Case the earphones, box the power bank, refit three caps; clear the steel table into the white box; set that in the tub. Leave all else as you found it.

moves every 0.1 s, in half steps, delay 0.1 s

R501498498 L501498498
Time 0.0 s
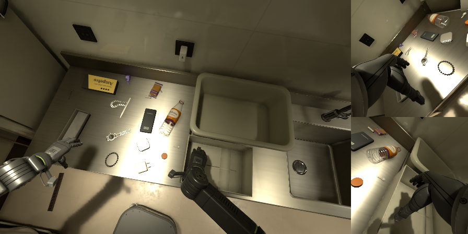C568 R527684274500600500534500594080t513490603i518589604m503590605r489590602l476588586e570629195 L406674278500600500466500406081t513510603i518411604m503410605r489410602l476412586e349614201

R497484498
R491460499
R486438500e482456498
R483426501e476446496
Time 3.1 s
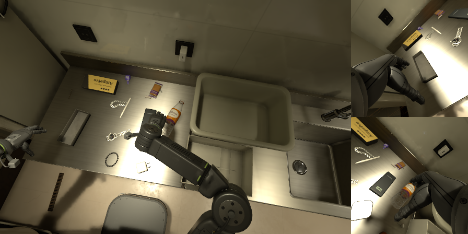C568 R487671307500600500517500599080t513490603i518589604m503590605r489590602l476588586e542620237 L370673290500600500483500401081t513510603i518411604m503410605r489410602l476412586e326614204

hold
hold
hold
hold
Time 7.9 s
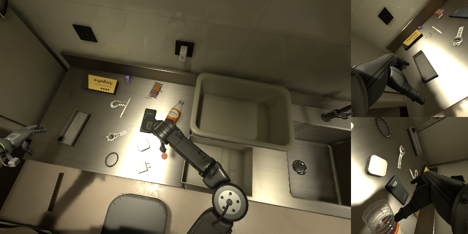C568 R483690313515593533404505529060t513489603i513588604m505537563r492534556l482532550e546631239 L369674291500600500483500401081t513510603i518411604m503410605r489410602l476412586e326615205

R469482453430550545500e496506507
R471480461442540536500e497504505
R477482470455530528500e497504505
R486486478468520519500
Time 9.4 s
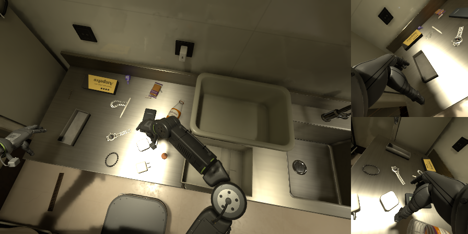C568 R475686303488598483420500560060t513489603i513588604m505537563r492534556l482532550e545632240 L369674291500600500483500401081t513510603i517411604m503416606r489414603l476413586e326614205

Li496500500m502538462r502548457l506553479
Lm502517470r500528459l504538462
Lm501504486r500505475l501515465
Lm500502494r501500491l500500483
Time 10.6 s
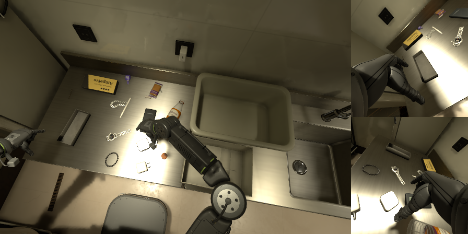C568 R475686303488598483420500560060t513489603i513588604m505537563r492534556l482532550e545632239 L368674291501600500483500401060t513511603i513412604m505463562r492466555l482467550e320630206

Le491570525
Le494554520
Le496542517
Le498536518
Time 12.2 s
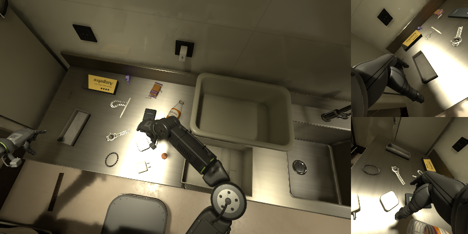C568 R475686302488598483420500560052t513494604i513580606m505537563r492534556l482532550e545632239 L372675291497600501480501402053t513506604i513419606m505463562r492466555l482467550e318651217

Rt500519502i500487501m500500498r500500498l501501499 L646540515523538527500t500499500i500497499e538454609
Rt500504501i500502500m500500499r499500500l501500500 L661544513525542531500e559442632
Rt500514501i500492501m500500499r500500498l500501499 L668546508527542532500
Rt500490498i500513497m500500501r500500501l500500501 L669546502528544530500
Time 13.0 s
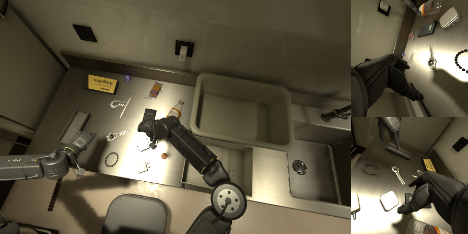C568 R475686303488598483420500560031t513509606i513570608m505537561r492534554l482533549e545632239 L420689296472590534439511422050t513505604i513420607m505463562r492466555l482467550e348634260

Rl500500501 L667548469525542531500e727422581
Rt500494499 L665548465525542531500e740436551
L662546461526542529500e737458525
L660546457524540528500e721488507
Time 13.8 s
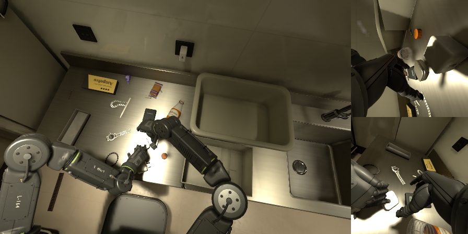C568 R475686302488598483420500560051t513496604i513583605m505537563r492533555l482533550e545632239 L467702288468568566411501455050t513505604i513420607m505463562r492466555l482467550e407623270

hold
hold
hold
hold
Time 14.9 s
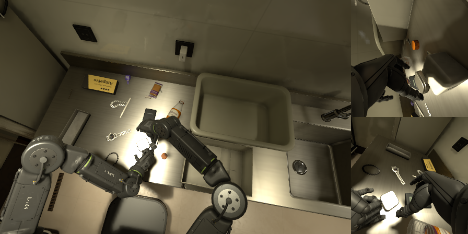C568 R475686302488598483420500560051t513496604i513583605m505537563r492533555l482533550e545632239 L474704286470564570408500460050t513505604i513420607m505463562r492466555l482467550e414625270

hold
hold
L499520512497494498500
L501540524493490496500
L496554536492490494500
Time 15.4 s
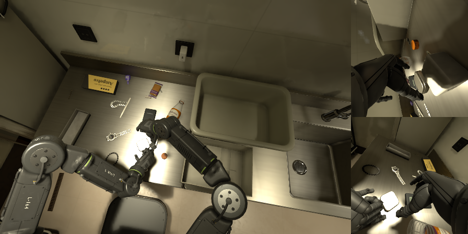C568 R475686302488598483420500560051t513496604i513583605m505537563r492533555l482533550e545632239 L474706287469566568409500458050t513505604i513420607m505463562r492466555l482467550e414627270

L489550538
L488534528
L490518515
L494506506500500500500
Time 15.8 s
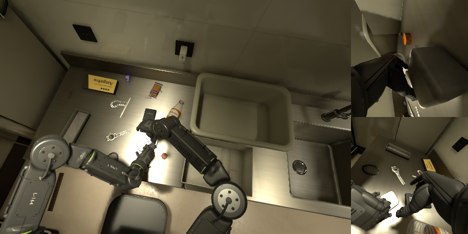C568 R475686303488598483420500560051t513496604i513583605m505537563r492533555l482533550e545632239 L473713292468568566410500456050t513505604i513420607m505463562r492466555l482467550e412632272

hold
hold
hold
Lt500494500i500499499
Li500499499
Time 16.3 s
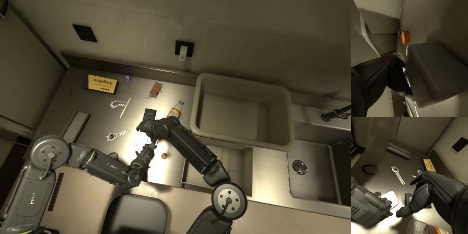C568 R475686302488598483420500560051t513496604i513583605m505537563r492533555l482533550e545632239 L472713293468568566410500456049t513504604i513421607m505463562r492466555l482467550e412632273

Lt500495500i500499499
Lt500495500i500497498
Lt500495500i500497498
Lt500499500i500496498
Lt500489501i500506501m500500499r500500499l500500499
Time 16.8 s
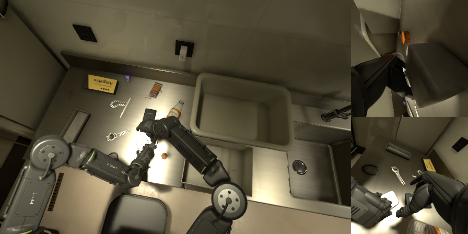C568 R475686302488598483420500560051t513496604i513583605m505537563r492533555l482533550e545632239 L472713293468568566410500456042t513498604i513422607m505463562r492466555l482467550e412632273

Lt501476499i501520501m500500497r500500497l501500498
Lt502466495i502531499
Li501529498m500500497l501500498
Lt503465494i501525498m500500497r500500498l501500498
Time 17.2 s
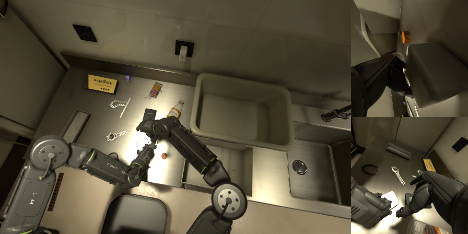C568 R475686302488598483420500560051t513496604i513583605m505537563r492533555l482533550e545632239 L472713293468568566410500456039t512497605i514429608m505463560r492466553l482467548e412632273

Li500522498r500500498
Li501521498m500500497r500500498l500500498
hold
Lm500500498r500500498l500500498
Lm500500498r500500498
hold
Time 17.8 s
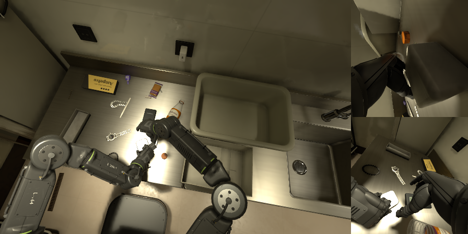C568 R475686302488598483420500560051t513496604i513583605m505537563r492533555l482533550e545632239 L472713293468568566410500456039t512498605i513430608m505463555r492467550l482467545e412632273

R498512496 L497498498500508500500m500499498r500499498l500499499
R494538491 L493498496500522500500e465506510
R492562487 L489498495500536500500e437514516
R488574485 L486500496500544500500e417522520
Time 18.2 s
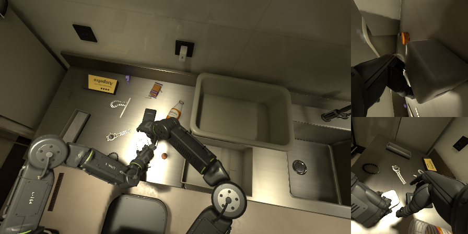C568 R475690302488598483420500560051t513496604i513583605m505537563r492533555l482533550e545632240 L472713292472568568408500462040t512498605i513430608m505462553r492466548l482466544e410632273

R489566488 L486500496500548500500r500499499l500499499e410526517
R494542491 L485498497500548500500e405528514
L484498494500550500500e409524507
L485498497501550498500e415512501
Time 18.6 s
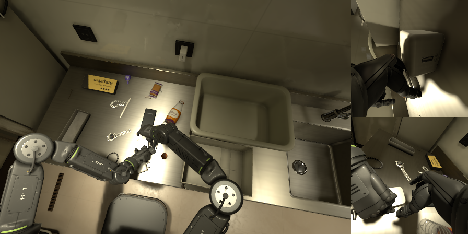C568 R473699300488598483420500560051t513496604i513583605m505537563r492533555l482533550e545637241 L471713292492568573400499490040t512498605i513430608m505462553r492465547l482465543e393636276

L485500497501550498500t504463494r499499500
L486500500500548500500
L484498502500548500500
L484500502498548499500
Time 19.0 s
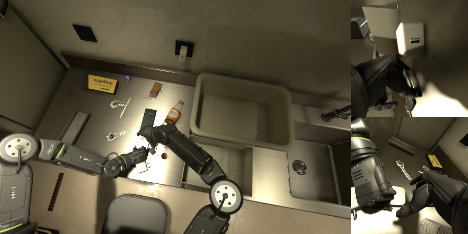C568 R473700300488598483420500560051t513496604i513583605m505537563r492533555l482533550e545637241 L469713292513568572402500518040t513498605i513430608m505462553r491464547l482465543e382637275

L486500503498550499500
L486500503500550500500
L486500503500550500500
L487500506500548500500
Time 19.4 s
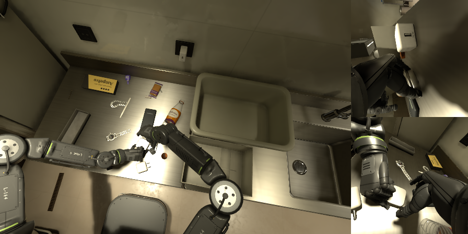C568 R473700300488598483420500560051t513496604i513583605m505537563r492533555l482533550e545637241 L468713292532568566410500544040t513498605i513430608m505462553r491464547l482465543e373638273

L488500504500540500500
L492500502500526500500
L496500499
R499498497
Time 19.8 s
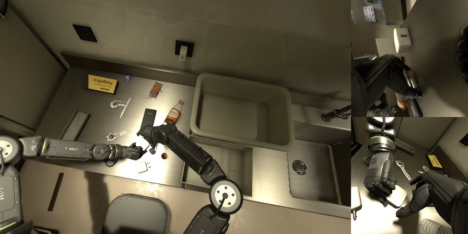C568 R473700300488598483420500560051t513496604i513583605m505537563r492533555l482533550e545637241 L467713293543568560419500559040t513498605i513430608m505462553r491464547l482465543e370640273

hold
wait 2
R483518489500506500500
R467536481500512500500
R464554478502512501500
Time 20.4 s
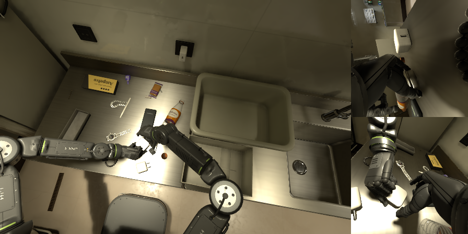C568 R473700300488598483420500560051t513496604i513583605m505537563r492533555l482533550e545637241 L467713293543568559420500559040t513498605i513430608m505462553r491464547l482465543e369640272

R472558481502510501500
R484544487e488506511
R494524491500502500500
hold
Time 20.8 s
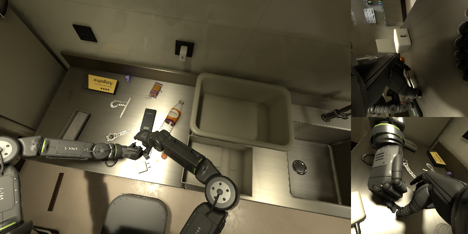C568 R468709297486598484424500565051t513496604i513583605m505537563r492533555l482533550e542637243 L467713293543568559420500559040t513498605i513430608m505462553r491464547l482465543e369640273

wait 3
Rt500505500i500495500
hold
Rt500505500i500495500
Rt500504500i500496500
Rt500504500i500495500
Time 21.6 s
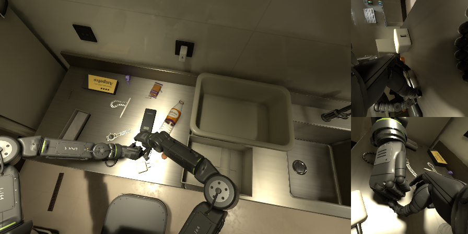C568 R468710297487598484424500565040t513503605i513575605m505537563r492533555l482533550e542637243 L467713293543568559419500559039t513498605i513430608m505462553r491464547l482465543e369640273

Rt500504500
Rt500499500i500496500
Rt500504500i500495500
Rt501518499i501483499m500500498r500501498l501500499
Rt501531496i502471495m500500497r500500497l501500498
Rt502535494i503467493
Rt502535493i503466492m500500497r500500498l500500498
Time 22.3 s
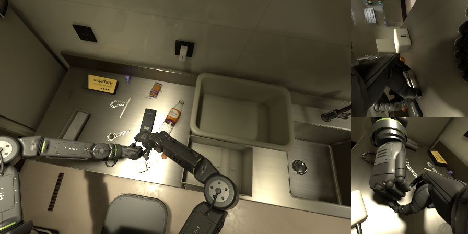C568 R468710297487598484424500565036t513505605i513572605m505537560r492534553l482533548e542637243 L467713293543568559420500559039t513498605i513430608m505462553r491464547l482465543e369640273

Rm500500497r500500498l500500498
Rr500500498
Rm500500497r500500498l500500498
hold
Rm500500498r500500498l500501498
Rm500500498r500501498
hold
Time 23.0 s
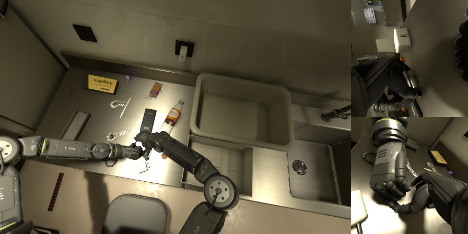C568 R468710297487598484424500565036t512505605i512571605m505537554r492534549l482534544e542637243 L467713293543568559420500559039t513498605i513430608m505462553r491464547l482465543e369640273

R500500500
Rm500501499r499501499l500501499
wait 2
R502494501
R502490501r500501499
R502486501
R503482502
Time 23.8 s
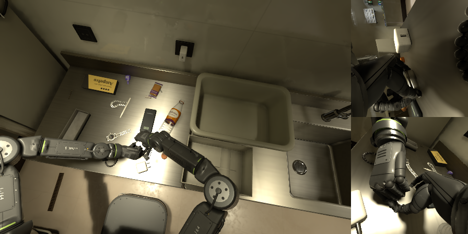C568 R468710297487598484424500565036t513505605i512571605m505538553r491536547l482535543e542637243 L467713293543568559420500559039t512498605i512430608m505462553r491464547l482465543e369640273

R504478505
R507474507499500502500
R512472515494502506500
R517470518489502509500t499535493
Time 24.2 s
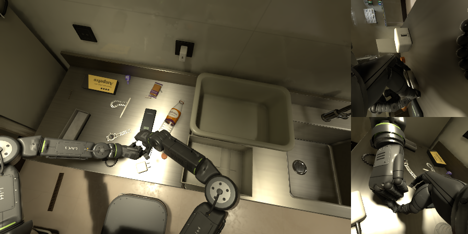C568 R469707298486598484424500565033t514508605i512569605m505538553r491536547l482535543e543637243 L467713293544568559420500559039t510498605i512430608m505462553r491464547l482465543e369640273

R520476520484500513500t502528489i504476490
R522482522482500517500t502517493
R520488520485500516500t500491505i498510506m500499509r500498509l501498507
Rt500493504i498509505
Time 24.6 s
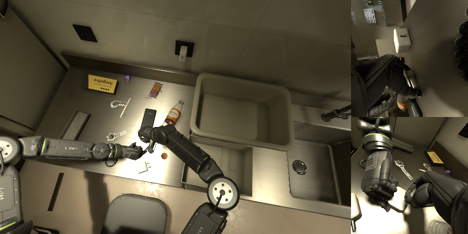C568 R472703301479595475424500565000t513535601i515542600m505538553r491536547l482535543e545643243 L467713293543568559420500559039t512498605i513430608m505462553r491464547l482465543e369640273

R506496506t500496503i499506504r500499507
R502498501t500502501i500499501
Rt500504500i500496500
Rt500505500i500495500
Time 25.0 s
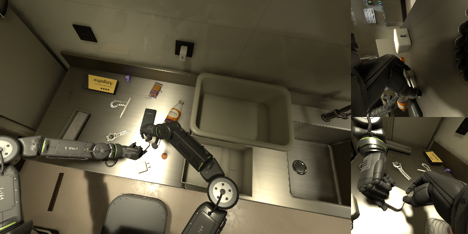C568 R473703303476593473424499565000t513531604i514548606m505537562r491534555l482533550e545644243 L467713293543568559420500559039t512498605i513430608m505462553r491464547l482465543e369640273

Rt500495500i499505500 Lt502476498i501514500
Rt500488500i499511500 Lt500494500i500503500
R498498496t500483500i499517500 Lt500501500i500499500
R496500495501500498500t500481500i500519500 Lt500501500i500498500
